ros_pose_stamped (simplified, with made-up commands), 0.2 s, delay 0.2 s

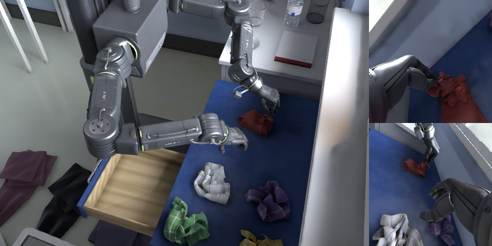R 496 -291 251, 0 1 -100, 64 77 0, 45, tips 13 11 104, 18 68 105, 4 68 105, -10 68 102, -23 69 92. L 594 -54 198, 24 -3 -97, -97 9 -24, 0, tips 13 -31 105, 18 -43 106, 3 -42 106, -10 -39 103, -23 -40 92. Base. Camera 606 -992 1217, -23 60 -77, 95 32 -3
right_pose: {position: {x: 0.4961, y: -0.2913, z: 0.2507}, orientation: {x: -0.343, y: -0.939, z: -0.003, w: 0.001}}
right_gripper: {position: 0.0447}
right_thumb: {thumb_x: 0.0127, thumb_y: 0.0106, thumb_z: 0.1044}
right_index: {index_x: 0.0177, index_y: 0.0679, index_z: 0.1053}
right_middle: {middle_x: 0.0036, middle_y: 0.0679, middle_z: 0.1051}
right_ring: {ring_x: -0.0103, ring_y: 0.0681, ring_z: 0.1024}
right_little: {little_x: -0.0230, little_y: 0.0694, little_z: 0.0920}
left_pose: {position: {x: 0.5942, y: -0.0541, z: 0.1982}, orientation: {x: -0.667, y: 0.735, z: -0.091, w: 0.078}}
left_gripper: {position: 0.0000}
left_thumb: {thumb_x: 0.0131, thumb_y: -0.0315, thumb_z: 0.1049}
left_index: {index_x: 0.0182, index_y: -0.0430, index_z: 0.1058}
left_middle: {middle_x: 0.0032, middle_y: -0.0419, middle_z: 0.1064}
left_ring: {ring_x: -0.0101, ring_y: -0.0385, ring_z: 0.1026}
left_little: {little_x: -0.0235, little_y: -0.0403, little_z: 0.0916}
base: {forward: 0.0000, left: 0.0000, turn_left: 0.000}

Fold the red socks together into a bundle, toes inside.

right_gripper: {position: 0.0453}
right_thumb: {thumb_x: 0.0123, thumb_y: 0.0102, thumb_z: 0.1040}
right_ring: {ring_x: -0.0109, ring_y: 0.0674, ring_z: 0.1018}
right_little: {little_x: -0.0229, little_y: 0.0695, little_z: 0.0920}
left_pose: {position: {x: 0.5771, y: -0.0535, z: 0.1975}, orientation: {x: -0.657, y: 0.740, z: -0.107, w: 0.093}}
left_thumb: {thumb_x: 0.0210, thumb_y: -0.0775, thumb_z: 0.0715}
left_index: {index_x: 0.0141, index_y: -0.0138, index_z: 0.0887}
left_middle: {middle_x: 0.0048, middle_y: -0.0258, middle_z: 0.0964}
left_ring: {ring_x: -0.0101, ring_y: -0.0383, ring_z: 0.1025}
left_little: {little_x: -0.0231, little_y: -0.0407, little_z: 0.0916}
base: {forward: -0.0002, left: 0.0000, turn_left: 0.000}
